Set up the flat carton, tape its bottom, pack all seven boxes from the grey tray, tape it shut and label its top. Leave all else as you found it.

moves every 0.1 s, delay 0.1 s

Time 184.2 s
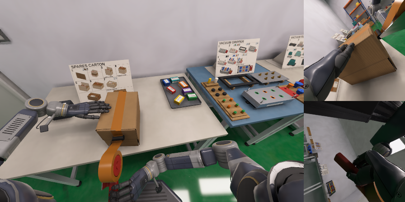C547 R463637253403512478505424436014t525534624i521565626m504560625r488558620l473559609e577616286 L422624334537592513411539477030t555396574i527357597m504347602r482356598l460377585e377586249 E497547

R502471488497500500500t492527488i499480493l500499500 Lm501515514
R502469485496500501500t487527489m500497499r500499500 Li499506506
R502462485494500501500t480526489i501482494 Lm501515514r501503503
R501453489491500500500t476526490i502483494 Lm501514514r501504504
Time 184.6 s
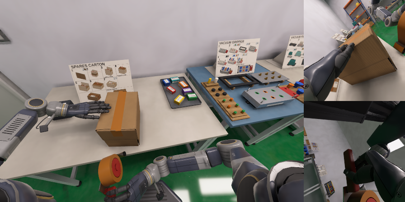C547 R463625247403511477505420440007t536536622i518563625m504554622r488558620l473559609e581614286 L422624334537592513411539477030t555396574i527357597m504347602r482355598l460377585e377586249 E497547

R501449494488500500500t475526489 Lr500503503
R501448498487499500500t475525489i502481493r500499500 Lm501513513r500501500
R501449505486500500500t475526488
R500451514484500500500i502481493m500499499 Li499505505m501513512r501500500
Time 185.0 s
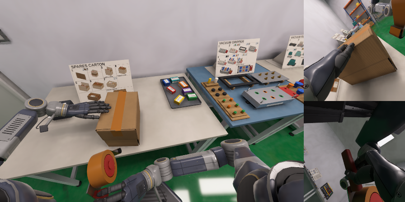C547 R463603246404508475504410457009t531536623i519565626m504555622r488557620l473559609e584613286 L422624334537592513411539477030t555396574i527357597m504347603r482356598l460377585e377586249 E497547

R500453520483500500500 Lm501512512r500501501
R500453522483500500500
R499453522483500500500 Lr500501501
R499454521483501500500 Li499506506m501512511r500501502
